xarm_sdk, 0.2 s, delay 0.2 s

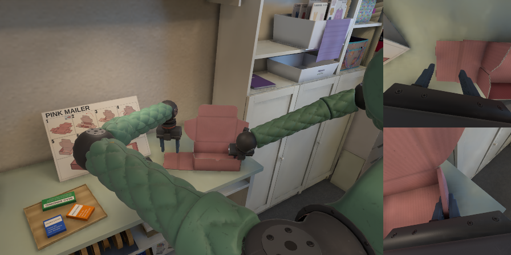R 810 -213 32, 57 -26 -78, -42 -91 0, 9. L 936 87 62, -3 -5 -100, -55 -83 6, 60. Base. Camera -66 473 782, 78 -39 -49, -42 -91 4
right.set_servo_cartesian([810.3, -212.7, 31.7, -179.8, -39.1, -24.7])
right.set_gripper_position(71)
left.set_servo_cartesian([935.9, 87.4, 61.6, 176.8, 0.1, -33.6])
left.set_gripper_position(461)
base.move(0.0, 0.0, 0.0)

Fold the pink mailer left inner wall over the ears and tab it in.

right.set_servo_cartesian([809.6, -213.2, 20.5, -180.0, -39.0, -24.9])
right.set_gripper_position(58)
left.set_servo_cartesian([938.8, 93.6, 28.2, 176.8, 0.2, -27.8])
